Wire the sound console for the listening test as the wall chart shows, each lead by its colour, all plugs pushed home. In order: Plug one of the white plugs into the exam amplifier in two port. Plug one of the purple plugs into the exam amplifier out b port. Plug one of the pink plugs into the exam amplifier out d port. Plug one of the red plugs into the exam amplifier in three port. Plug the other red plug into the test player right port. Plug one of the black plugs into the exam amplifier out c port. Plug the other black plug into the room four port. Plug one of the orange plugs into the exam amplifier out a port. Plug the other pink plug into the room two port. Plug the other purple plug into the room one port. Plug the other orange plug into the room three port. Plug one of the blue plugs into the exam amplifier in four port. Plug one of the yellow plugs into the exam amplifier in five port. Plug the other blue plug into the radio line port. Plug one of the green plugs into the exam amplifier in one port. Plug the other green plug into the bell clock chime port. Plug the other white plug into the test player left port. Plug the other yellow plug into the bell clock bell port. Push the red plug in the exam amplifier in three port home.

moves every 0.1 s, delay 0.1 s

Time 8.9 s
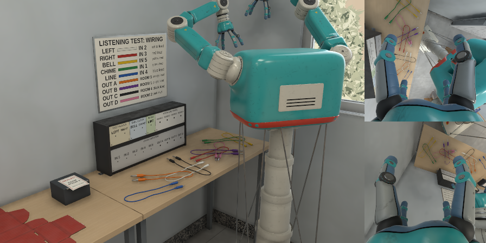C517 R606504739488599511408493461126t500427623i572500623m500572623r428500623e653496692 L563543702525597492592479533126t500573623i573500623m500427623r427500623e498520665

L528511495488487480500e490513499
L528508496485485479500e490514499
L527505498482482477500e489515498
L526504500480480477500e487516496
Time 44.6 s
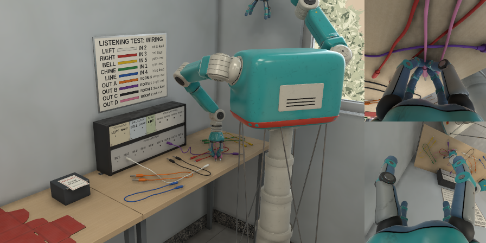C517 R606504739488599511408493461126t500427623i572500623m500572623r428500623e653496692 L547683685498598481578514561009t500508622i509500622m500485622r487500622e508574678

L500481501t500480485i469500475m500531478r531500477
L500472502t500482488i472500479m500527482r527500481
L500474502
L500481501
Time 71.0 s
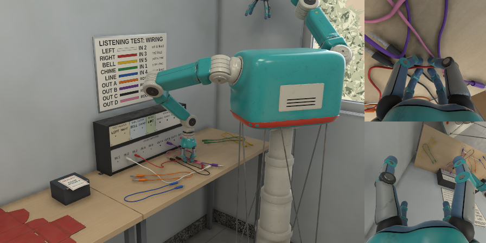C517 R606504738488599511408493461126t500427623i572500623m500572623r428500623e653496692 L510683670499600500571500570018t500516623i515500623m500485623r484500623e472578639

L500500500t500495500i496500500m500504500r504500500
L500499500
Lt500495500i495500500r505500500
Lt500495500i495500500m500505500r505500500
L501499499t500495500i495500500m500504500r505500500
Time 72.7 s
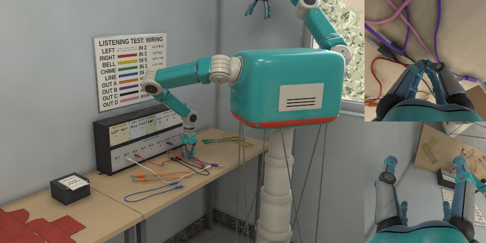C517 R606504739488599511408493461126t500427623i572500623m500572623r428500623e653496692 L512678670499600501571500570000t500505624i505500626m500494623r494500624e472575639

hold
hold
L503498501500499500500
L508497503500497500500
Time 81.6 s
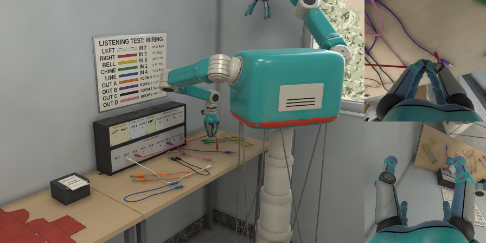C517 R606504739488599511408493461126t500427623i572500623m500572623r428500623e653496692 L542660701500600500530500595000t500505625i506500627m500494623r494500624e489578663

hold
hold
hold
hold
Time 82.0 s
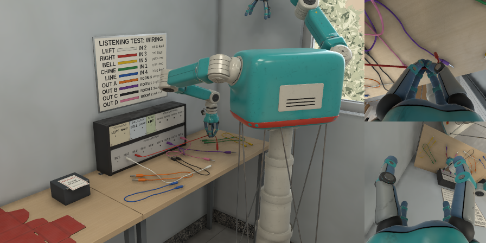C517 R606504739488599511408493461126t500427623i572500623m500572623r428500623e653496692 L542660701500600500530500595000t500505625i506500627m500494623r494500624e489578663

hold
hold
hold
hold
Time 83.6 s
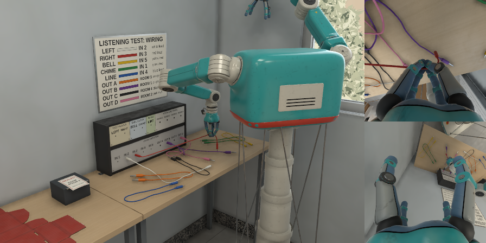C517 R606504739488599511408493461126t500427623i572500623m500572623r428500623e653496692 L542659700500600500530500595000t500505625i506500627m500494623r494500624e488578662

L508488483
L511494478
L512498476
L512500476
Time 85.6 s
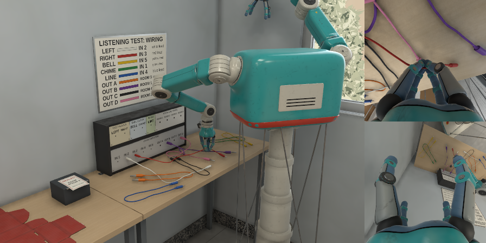C517 R606504739488599511408493461126t500427623i572500623m500572623r428500623e653496692 L534674680501600500536499593000t500505625i505500626m500495623r494500624e481583650

L494507498
L497503499
L499500500
hold
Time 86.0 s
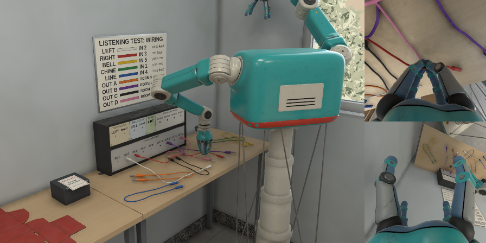C517 R606504739488599511408493461126t500427623i572500623m500572623r428500623e653496692 L532677680500600501536499593000t500505625i505500626m500495623r494500624e480584649

hold
hold
hold
hold
hold
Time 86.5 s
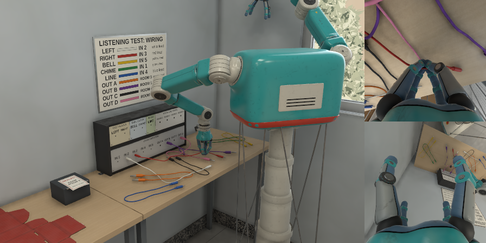C517 R606504739488599511408493461126t500427623i572500623m500572623r428500623e653496692 L531677680500600501536499593000t500505625i505500626m500495623r494500624e480584649

hold
Lt500489492i482500489m500512492r515500490
Lt500500496i496500494m500501497r502500495
Lt500512498i511500497m500488500r489500498
Lt500518500i519500499m500483501r484500500
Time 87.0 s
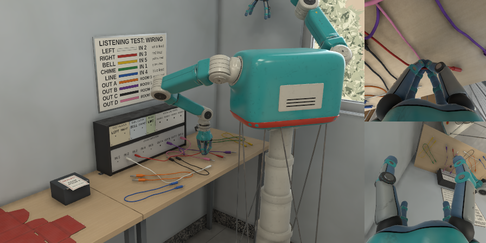C517 R606504739488599511408493461126t500427623i572500623m500572623r428500623e653496692 L531677680500600501536499593000t500506624i506500626m500494622r493500623e480584649

Lt500515501i515500499r485500501
Lt500508500r490500501
Li504500499
hold
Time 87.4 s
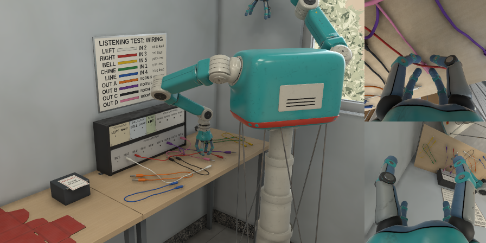C517 R606504739488599511408493461126t500427623i572500623m500572623r428500623e653496692 L531677680500600501536499593030t500522623i521500624m500479623r479500623e480584649

hold
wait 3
L500496499
L500492499
L503488500499496500500
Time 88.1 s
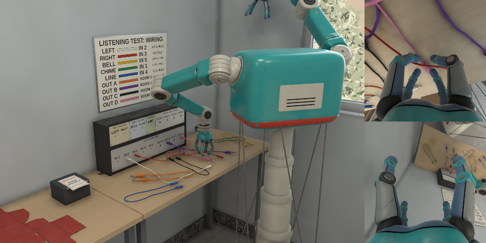C517 R606504739488599511408493461126t500427623i572500623m500572623r428500623e653496692 L531677680500600501536499593032t500523623i522500623m500477623r477500623e480584649

L508484500498487499500
L513486500497476498500
L517492501495465497500
L520498501495460495500
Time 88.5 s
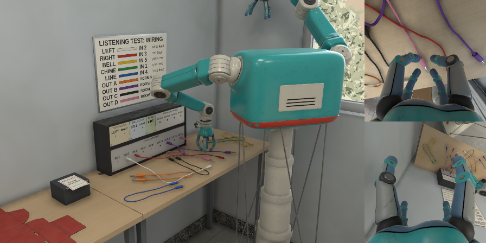C517 R606504739488599511408493461126t500427623i572500623m500572623r428500623e653496692 L534672680501600499523501597032t500523623i523500623m500477623r477500623e480583649

L521501501496458495500
L522502500497458494500
L520502500498460494500
L517501500498467495500
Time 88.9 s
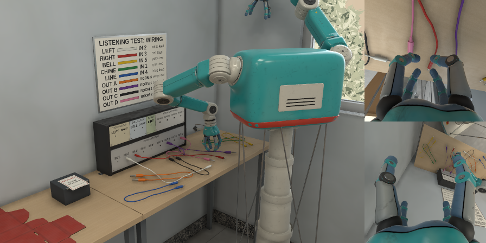C517 R606504739488599511408493461126t500427623i572500623m500572623r428500623e653496692 L544672681511599496457508590032t500523623i523500623m500477623r477500623e482590648

L512500500499477496500
L506500500500486498500
hold
hold
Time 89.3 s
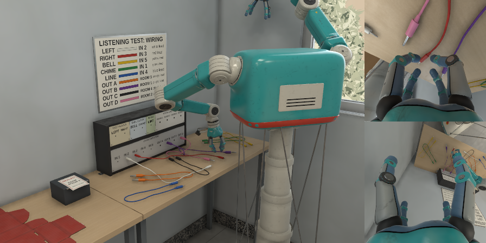C517 R606504739488599511408493461126t500427623i572500623m500572623r428500623e653496692 L549673682518598500428513568032t500523623i523500623m500477623r477500623e483595645

hold
L501499500500505500500
L501499500500510500500
L501499502501519500500
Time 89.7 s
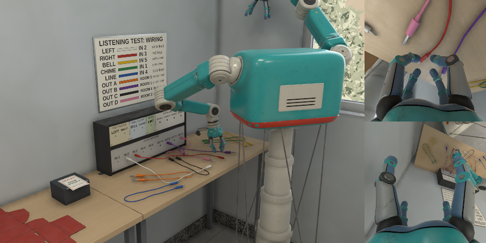C517 R606504738488599511408493461126t500427623i572500623m500572623r428500623e653496692 L549673682518598500429513569032t500523623i523500623m500477623r477500623e484595645

L501499503501527500500
L502498503500530500500
L501498503500529500500
L501499502501522500500
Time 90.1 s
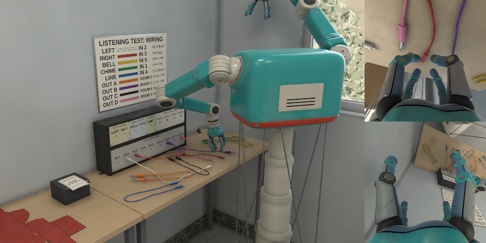C517 R606504739488599511408493461126t500427623i572500623m500572623r428500623e653496692 L550673683517598494458513590032t500523623i523500623m500477623r477500623e485592650

L501499501501514500500
hold
L500499499500502500500
hold
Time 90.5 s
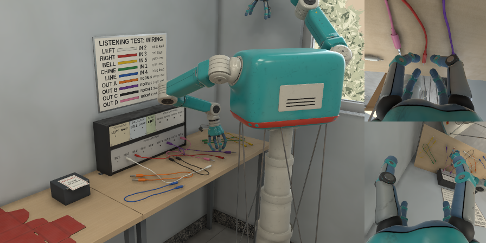C517 R606504739488599511408493461126t500427623i572500623m500572623r428500623e653496692 L550673683515598491480512597032t500523623i523500623m500477623r477500623e487591653

hold
L501502499500502501500
L501507499500505501500
L501514499500507501500
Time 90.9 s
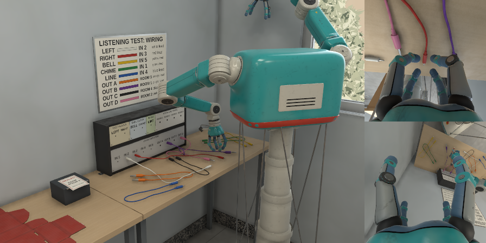C517 R606504739488599511408493461126t500427623i572500623m500572623r428500623e653496692 L550674683515598490482512598032t500523623i523500623m500477623r477500623e487591654

L502519499500507500500
L501517499500505500500
L500513499
L500508500
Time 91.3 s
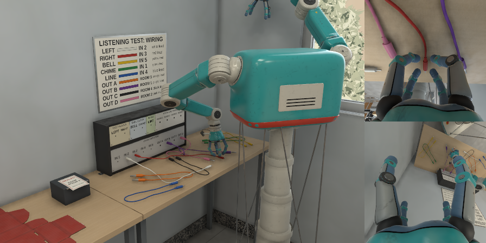C517 R606504739488599511408493461126t500427623i572500623m500572623r428500623e653496692 L550681683513598489491513599032t500523623i523500623m500477623r477500623e490595655

L501504500
hold
Lt500501501
hold
Lt500502502i502500501
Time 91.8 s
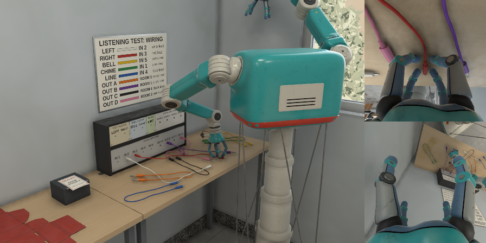C517 R606504738488599511408493461126t500427623i572500623m500572623r428500623e653496692 L550683683513599489491512599031t500521622i521500622m500477623r477500623e491596655

Lt500498501i498500501m500505500r504500500
L500501498t500497501i497500501m500506500r505500500
L500500498t500496501i496500501
Lt500496500i496500500m500506499r505500500
Lt500495500i495500500m500506500r505500500
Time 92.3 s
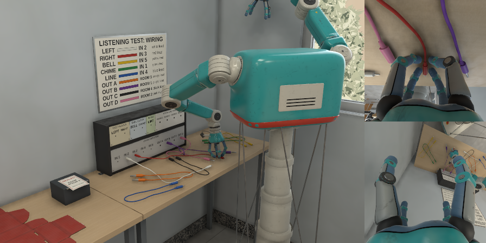C517 R606504739488599511408493461126t500427623i572500623m500572623r428500623e653496692 L550683684513599489491512599023t500518623i519500623m500482624r481500623e491595654

Lt500495500i495500500m500505500r505500500
Lt500496500i495500500m500505500r505500500
L501500499t500496500i495500500m500506500r505500500
Lt500501500i495500500m500501500r500500499
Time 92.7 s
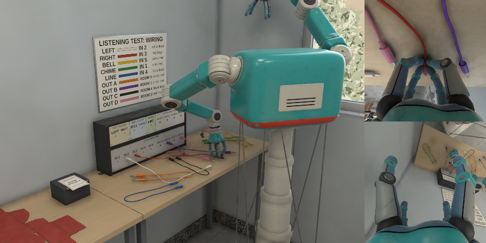C517 R606504739488599511408493461126t500427623i572500623m500572623r428500623e653496692 L550683683513599489491512599012t500512623i513500623m500487624r486500624e491596654

Lt500501500i495500500r500500499
Lt500499500i499500499m500504498r503500499
Lt500493497i492500495m500512494r511500495
hold
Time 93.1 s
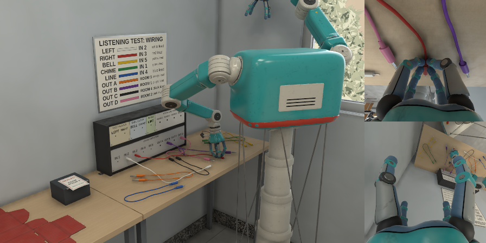C517 R606504738488599511408493461126t500427623i572500623m500572623r428500623e653496692 L550683683513599489491512599012t500512623i510500624m500487624r485500623e491596655

hold
Lt500494497i492500496m500512494r511500495
L500497499t500493496i491500495m500514493r513500494
L500493499t500492496i489500494m500515492r514500493
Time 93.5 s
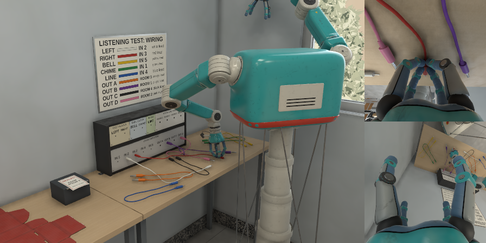C517 R606504738488599511408493461126t500427623i572500623m500572623r428500623e653496692 L550683683513598489491512599009t500511623i509500622m500489624r487500623e491596655

L500482499t500492496i489500494m500516492r515500492
L501473499t500492495i488500493m500517490r517500491
L500474499t500491495i487500492m500518489r518500490
L501480499i486500491m500520488r519500489
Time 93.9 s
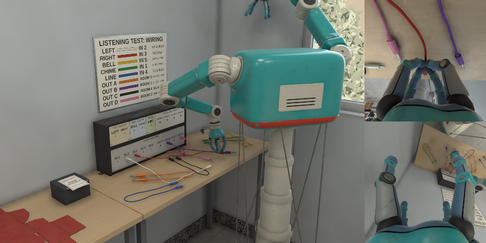C517 R606504739488599511408493461126t500427623i572500623m500572623r428500623e653496692 L550675683513599489491512599006t500508621i508500622m500489624r487500623e489592655

L500489499t500491495i485500490m500521487r520500488
Lt500490494i484500489m500522486r521500487
Lt500489493i483500488m500523485r522500486
Lt500488493i481500487m500524484r524500485
L501497500500499500500t500487492i480500486m500525483r525500484
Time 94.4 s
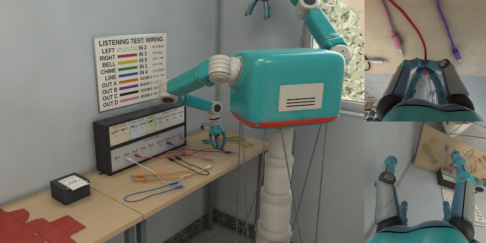C517 R606504739488599511408493461126t500427623i572500623m500572623r428500623e653496692 L550672683513599489491512599006t500508621i508500622m500489624r487500623e487590655

L501489499500495500500m500526482r526500483
L501478498500489500500t500486491i478500484m500527481r527500482
L500461497500480500500t500485490i477500483m500529479r528500480
L497448495500471500500
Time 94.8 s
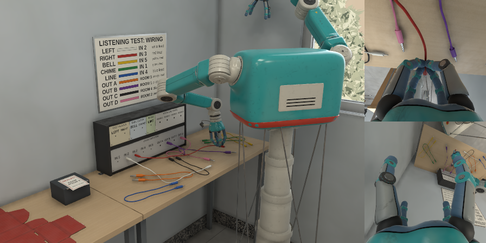C517 R606505739488599511408493461126t500427623i572500623m500572623r428500623e653496692 L551665683514599491479512597006t500508621i508500622m500489624r487500624e486588654

L483445492500465500500t500484489i475500481m500531477r530500478
L467451489499461500500t500483488i474500480m500531476r531500477
L453462488499462500500i474500479m500532475r532500476
L445472487499464500500t500482487i473500477m500533473r532500474
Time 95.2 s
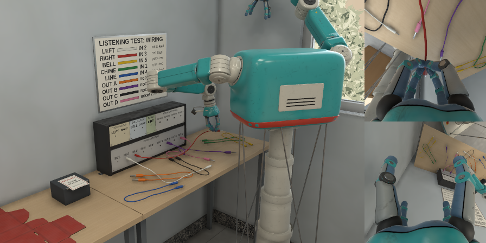C517 R606504739488599511408493461126t500427623i572500623m500572623r428500623e653496692 L541643680516599500432512573005t500507621i507500622m500489624r487500623e475576645

L441476486500465499500i472500476m500534472r533500473
L441478484500466500500t500481486i471500475m500535471r534500472
L442482478500466500500t500480485i471500474m500536469r535500471
L443487472500465500500t500480484i470500473m500536468r536500470
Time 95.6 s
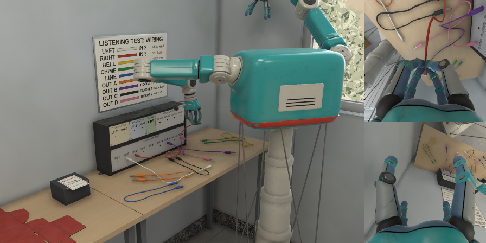C517 R606504738488599511408493461126t500427623i572500623m500572623r428500623e653496692 L515633673514599508405512529005t500507621i507500621m500489624r487500623e464559620

L445491466499465500500t500479484i469500472m500537467r536500469
L447494462499466500500t500479483i468500470m500538465r537500467
L449496459500466500500t500478482i468500469m500539464r538500466
L452496456500465501500
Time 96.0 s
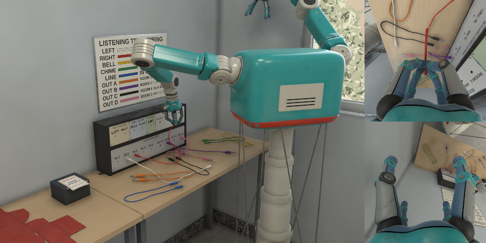C517 R606504738488599511408493461126t500427623i572500623m500572623r428500623e653496692 L492630658509599513403512477005t500507621i507500621m500489624r487500623e467539597

L459498450499465501500e522464471
L466501444499465500500
L472503441500466500500
L476504442499466500500
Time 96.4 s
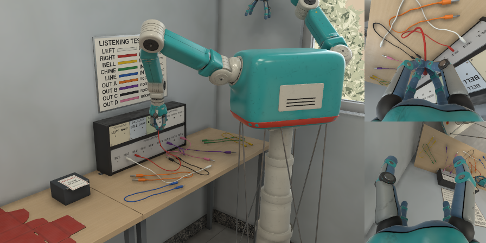C517 R606504738488599511408493461126t500427623i572500623m500572623r428500623e653496692 L475630636500599516429511431004t500507620i507500621m500489624r487500623e476523584

L473504459499464500500
L467505482500463500500
L461506511500465499500
L459506533499468499500
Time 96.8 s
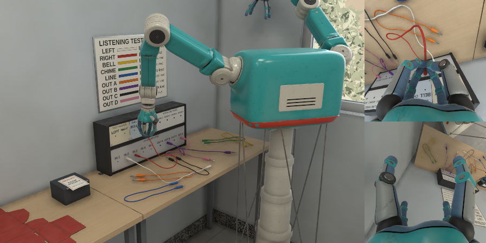C517 R606504738488599511408493461126t500427623i572500623m500572623r428500623e654496692 L462633622492599513475511404004t500507620i507500621m500489624r487500623e481517581

L465506536499479500500
L474507526500491500500
L484505515
L491502508
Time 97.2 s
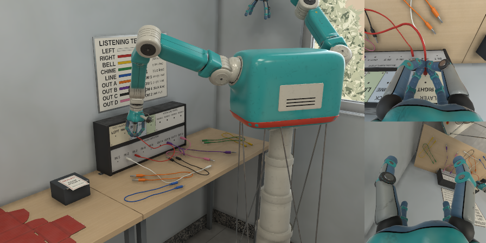C517 R606505739488599511408493461126t500427623i572500623m500572623r428500623e654496692 L449636634490599510501510400004t500506620i507500621m500489624r487500623e473528587

L496500503500500501500
hold
hold
hold
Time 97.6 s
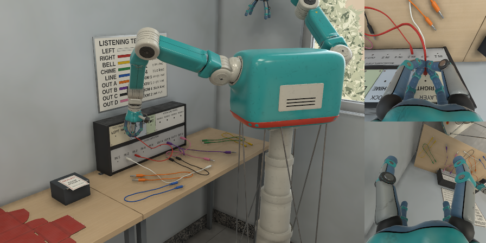C517 R606504739488599511408493461126t500427623i572500623m500572623r428500623e654496692 L447637637489599510501510401004t500506620i507500621m500489624r487500623e472530588

hold
hold
L498499503502498501500
L495499506503497502500
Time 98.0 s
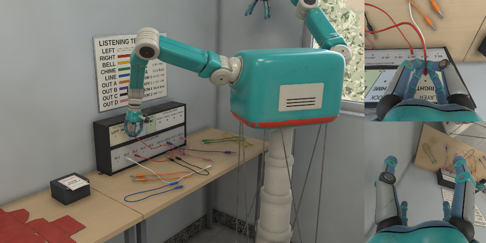C517 R606504738488599511408493461126t500427623i572500623m500572623r428500623e654496692 L447637637489599510501511401004t500506620i507500621m500489624r487500623e472530588

L493499508502498501500
L492499508501498501500
L493498507
L495498505
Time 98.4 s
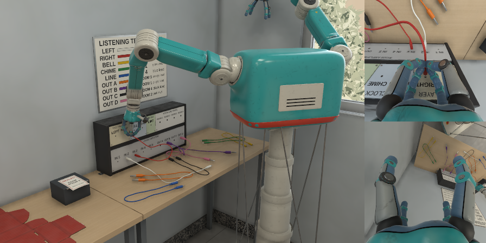C517 R606504738488599511408493461126t500427623i572500623m500572623r428500623e654496692 L444637640487598513504513401004t500506620i507500621m500489624r487500623e471531589

hold
hold
L498499502
hold
